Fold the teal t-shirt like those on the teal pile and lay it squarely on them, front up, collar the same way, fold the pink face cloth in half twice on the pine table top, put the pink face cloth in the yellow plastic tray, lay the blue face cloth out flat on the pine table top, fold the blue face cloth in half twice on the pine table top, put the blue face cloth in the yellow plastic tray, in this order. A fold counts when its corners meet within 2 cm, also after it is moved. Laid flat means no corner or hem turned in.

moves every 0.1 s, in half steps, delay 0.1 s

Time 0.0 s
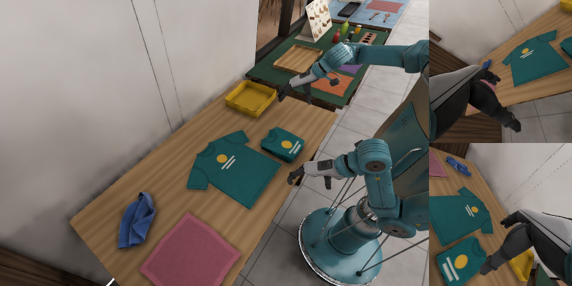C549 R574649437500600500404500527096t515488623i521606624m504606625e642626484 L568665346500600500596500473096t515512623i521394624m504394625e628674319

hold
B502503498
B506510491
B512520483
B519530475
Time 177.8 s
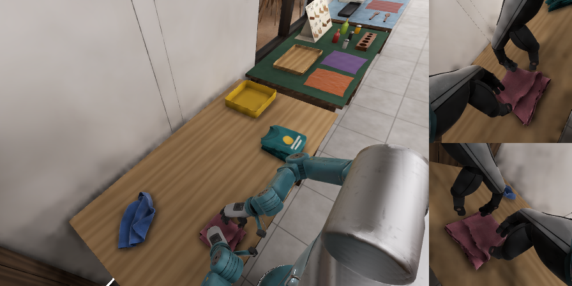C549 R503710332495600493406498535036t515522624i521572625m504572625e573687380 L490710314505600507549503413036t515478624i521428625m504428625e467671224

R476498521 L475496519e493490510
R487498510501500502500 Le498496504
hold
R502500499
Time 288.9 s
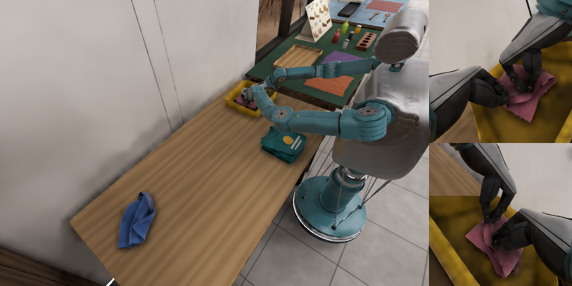C549 R547723536478597491407482533000t516539625i522548625m504555626e652675533 L535718529506596526552519417000t516463626i523448626m504450626e565668427

Rt500505498i499499499
Rt500509496i499496498m500494498
R500498500t501514495i498493497m500493497 L498496501
R498492501t501515495i499492497 L498492501
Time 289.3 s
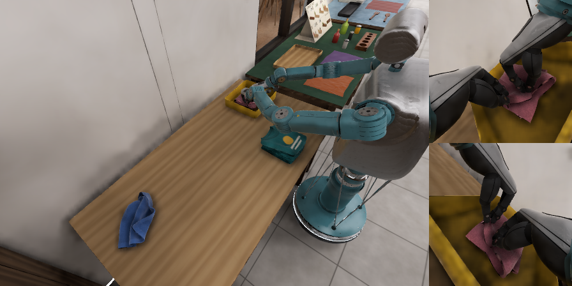C549 R547723536478597491407482533000t515541625i521548625m504555626e652675533 L535718528506596526552519417000t516463626i523448626m504450626e565668427

R500488503 L498490501
R500486503 L498490501
R497484502 L498490501
R497484502 L498490501
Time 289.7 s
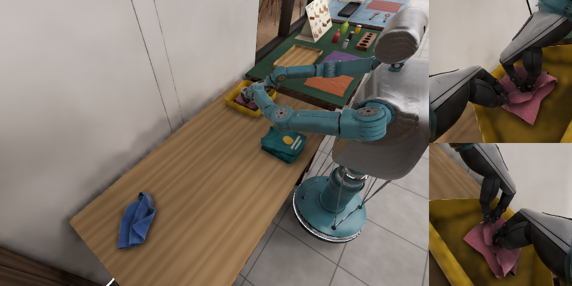C549 R546720537478597491407482533000t514541625i522549625m504555626e652675533 L534716529506596526552519417000t516463626i523448626m504450626e564667427

R498484501 L498490501
R498484501 L500488503
R498488501
hold
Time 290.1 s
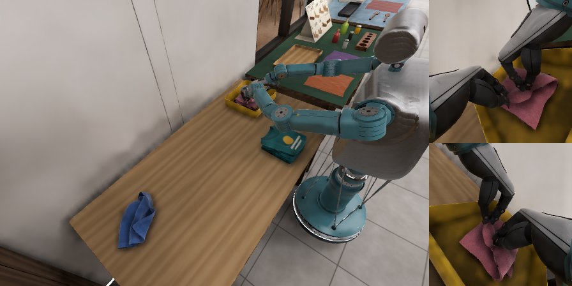C549 R546717537478597491407482533000t514542625i522548625m504555626e652673534 L534714529506596526552519417000t516463626i523448626m504450626e564666427

hold
R497494502501500502500 L498496501501500502500
R492490506502500503500 L495490504502500503500
R489486509502502503500 L492488503502500503500
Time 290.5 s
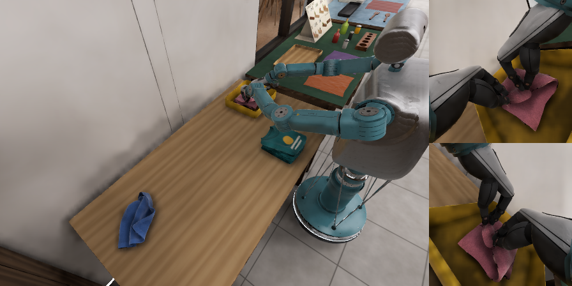C549 R545716537477597491408481533000t514542625i522548625m504555626e652673534 L534713529506596526552520417000t516463626i523448626m504450626e564666427

R491486507502502503500 L494490505502500503500
R491486507504500505500 L495490504504498505500
R491486507504500505500 L495490504
R492486509502500503500 L494490505502500503500
